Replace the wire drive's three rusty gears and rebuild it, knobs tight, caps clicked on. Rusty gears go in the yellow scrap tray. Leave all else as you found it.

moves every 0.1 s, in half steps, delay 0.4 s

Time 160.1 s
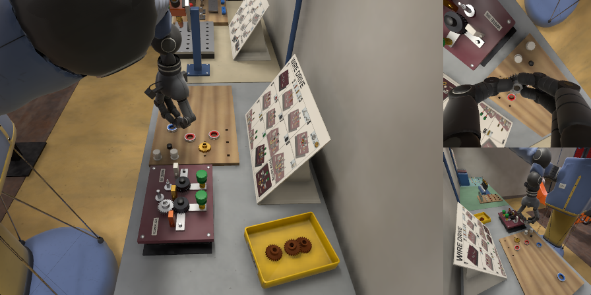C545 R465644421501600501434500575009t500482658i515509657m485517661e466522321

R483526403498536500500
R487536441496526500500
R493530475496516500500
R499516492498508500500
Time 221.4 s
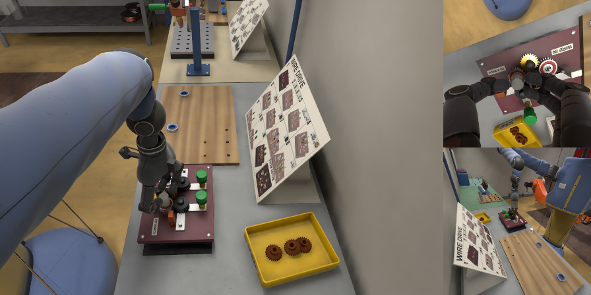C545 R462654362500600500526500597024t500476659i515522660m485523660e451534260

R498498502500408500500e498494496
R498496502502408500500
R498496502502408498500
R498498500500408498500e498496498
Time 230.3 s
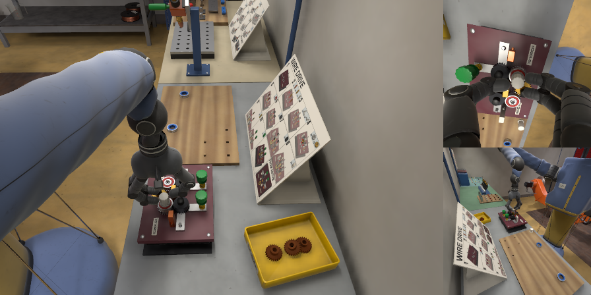C545 R463655362500600500403500477024t500476658i515522660m485523660e450530262

R496498502500408500500e498496498
R496498502500408500500
R496496502502408500500e496496496
R496498502502408500500
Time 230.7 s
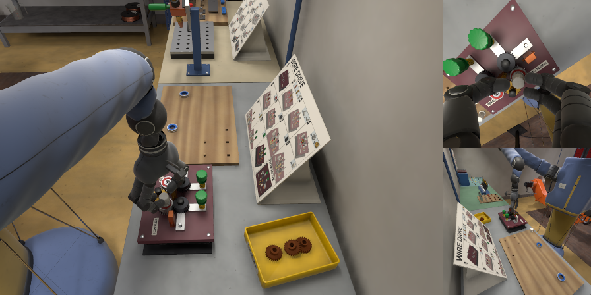C545 R463655362500600500441500419024t500476658i515522660m485523660e450529263

R496498500500408500500e498498498
R498498500500408500500
R498496500500408498500e496496496
R496496500500408498500t500505500i500495500m500495500
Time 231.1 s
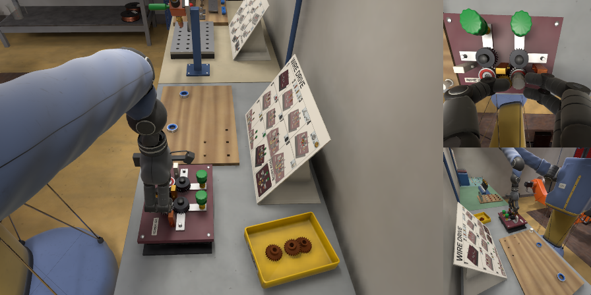C545 R462655363500600500508500400024t500476658i515522660m485523660e449527264

R496496502500408500500e498494498
R498498500500416502500t500504500i500495500m500495500
R498498500500448500500t500503500i500495500m500495500
Rt500498500i500500501m500499500
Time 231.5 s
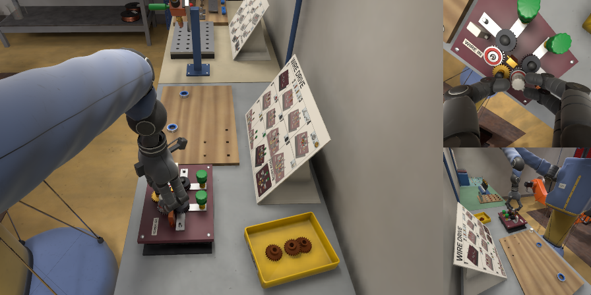C545 R462655362500600500571500430024t500476658i515522660m485523660e449525264

Rt500503498i500498498m500496498
Rt500508495i500495496m500493495
Rt500506497i500496497m500494497
R498498502500500500500t500505498i500497499
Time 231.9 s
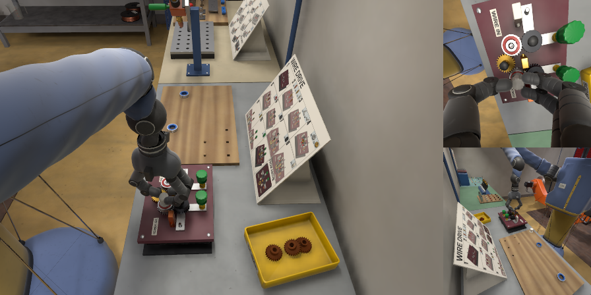C545 R462655362500600500598500481014t500480659i515517660m485518660e449524265

R498498502500520500500t500507497i500495499m500492497e497502494
R498498502500560500500t500508496i500494498m500491496
R498498502500586500500t500510495i500493497m500490495e501512492
R498498502500592500500t500511494i500492496m500489494
R496498502500592500500m500488494e501512494
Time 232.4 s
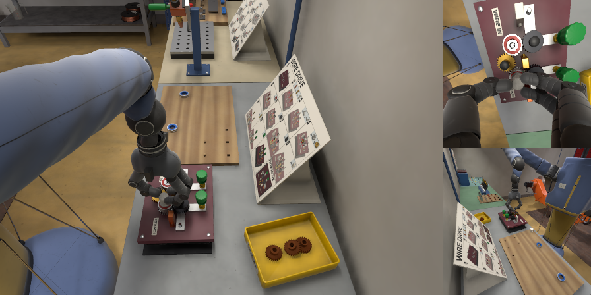C545 R462655362500600500598500481013t500481658i515515659m485518660e449524265

R496498502500592500500
R496498502500592500500m500489494e502512496
R496498502500592500500
R496498504498592500500e506514497
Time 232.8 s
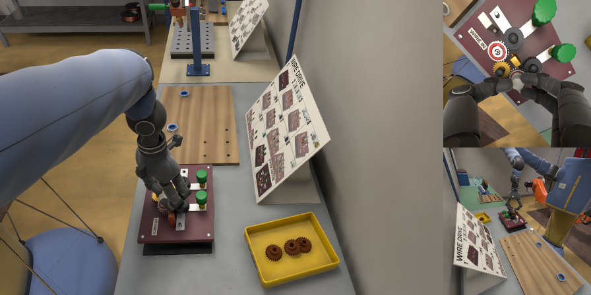C545 R462655362500600500573500432013t500481658i515515659m485518660e449525264

R496498502498592500500e504510498
R496498504500592500500t500510495m500489495
R496498504500592500500e501510494
R496498502500592500500t500509495
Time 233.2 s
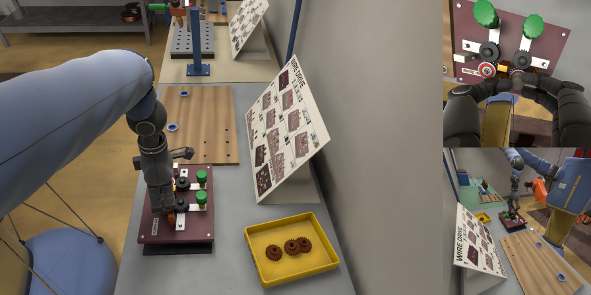C545 R463655362500600501511501401013t500481658i515515659m485518661e449527263

R496498504500592500500i500492496e500508496
R496498504500594500500
R496498504498592500500
R496498504498592500500e504512498
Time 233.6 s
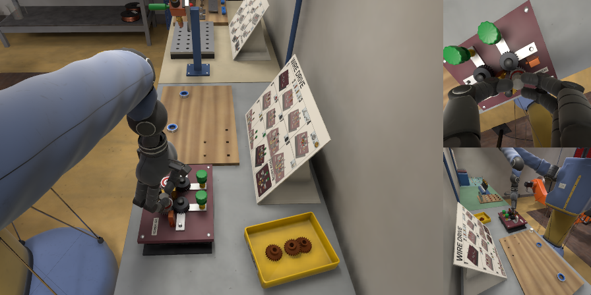C545 R463655362500600500443500418012t500481658i515515659m485518661e449528263

R496498504500592500500
R496498504500592498500e501512494
R496498504500592500500
R497498506500592500500e502508498
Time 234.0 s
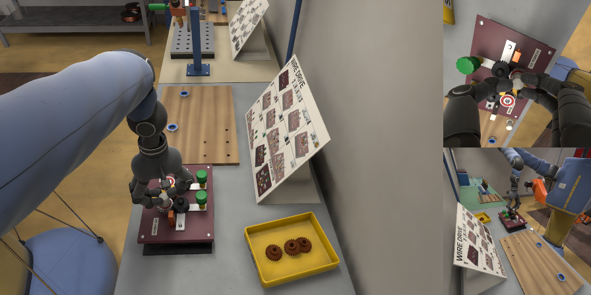C545 R463655362500600500403500474012t500481658i515515659m485518661e450530262

R496498504498592500500
R498498504498592500500e502508498
R498498504500592500500
R498498504500592500500e499510494
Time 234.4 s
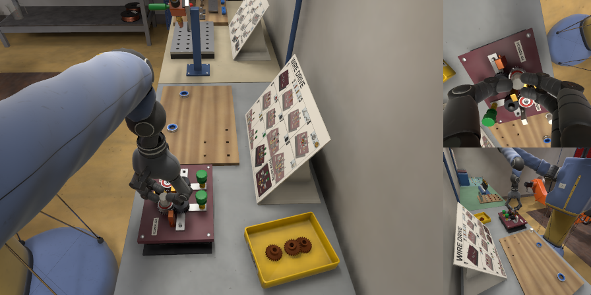C545 R463655361500600500410500544012t500481658i515515659m485517661e450532261

R498498504500592500500
R498498504500592500500e502510496
R498498504500592500500t500509496i500493496m500491495
R498498504500592500500e499508494
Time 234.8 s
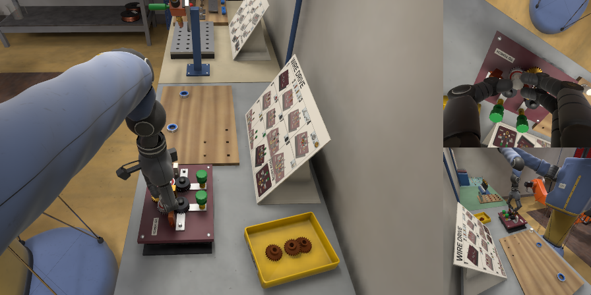C545 R462655361500600500460500592012t500481658i515514659m485517661e450533261

R498498502500592500500t500508496i500494496
R498498502500594500500t500504498i500497498m500496498
R498498502500594500500t500499500i500501500m500500501e499508494
R496498502500578500500t500498500i500502500m500502500
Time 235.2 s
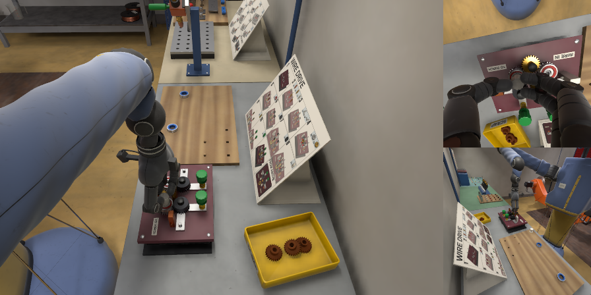C545 R462655362500600500530500595012t500481658i515514659m485517661e451534260

R496498502500540500500t500497500i500503500m500503500
Rt500496500i500504500m500504499
Ri500505500m500504500
R498498500500500500500i500505500
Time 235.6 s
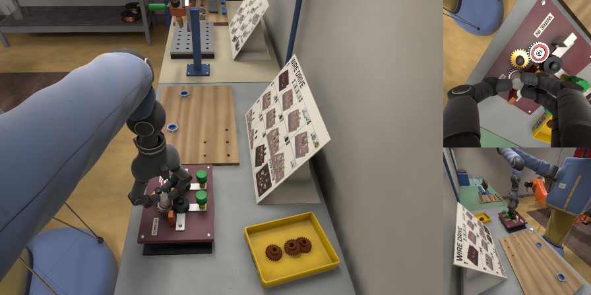C545 R462655362500600500585500552013t500480658i515514659m485517661e451536260

R498498500500486500500i500503501m500501500
R498496502500448500500i500502501
R498496502500418500500e498496500
R498498500500408500500
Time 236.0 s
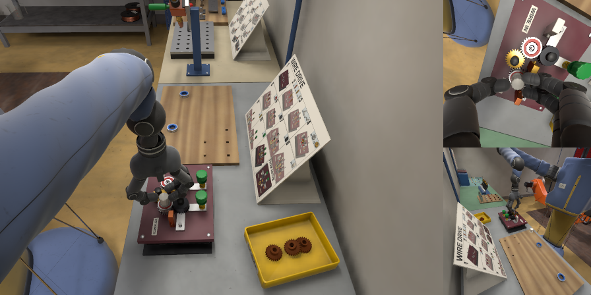C545 R462655362500600500593500536021t500477658i515519659m485521661e451536260

R498498500500408500500e498496498
R498496500500406500500
R498496502500406498500e498498498
R498498502500408500500
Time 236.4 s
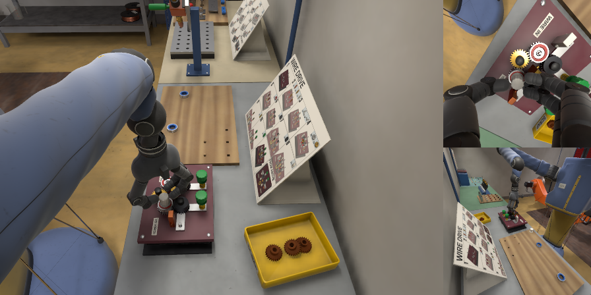C545 R462655362500600500575500566024t500476658i515522660m485522661e451536260

R498498502500408500500e498496498
R500498502500408500500
R500496502500408500500e498496496
R498498502500408500500
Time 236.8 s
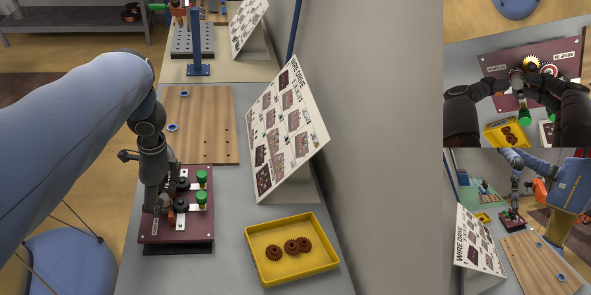C545 R462655362500600500513500599024t500476658i515522660m485522661e451534261

R498498502502406500500e496498496
R498496502502406500500
R498496500500408498500
R498498502500408498500e498496500
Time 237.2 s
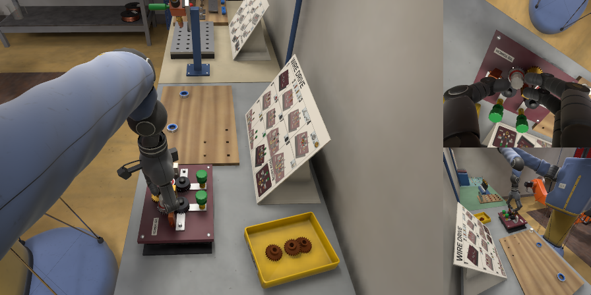C545 R463655362500600500445500584024t500476658i515522660m485522661e450533261

R498498502500408500500
R498496502500406500500e498496498
R498498502500406500500
R496498504500408500500e500498498
